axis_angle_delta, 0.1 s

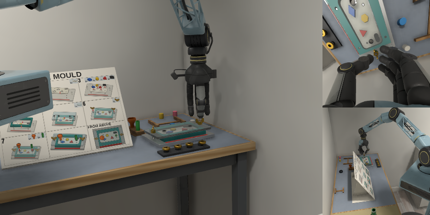R 879 -209 888, 0 0 -100, 92 40 0, 14, tips 0 -19 176, 30 18 178, 0 18 178, -30 17 178. Camera -428 -617 1198, 90 39 -21, 39 -92 -5

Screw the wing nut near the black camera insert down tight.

position: 0.0 0.0 -0.2; rotation: 0.00 0.00 -1.00 1.0; gripper: 1.5; thumb: 0.0 -0.1 0.0; index: 0.0 0.0 0.0; middle: 0.0 0.0 0.0; ring: 0.0 0.0 0.0
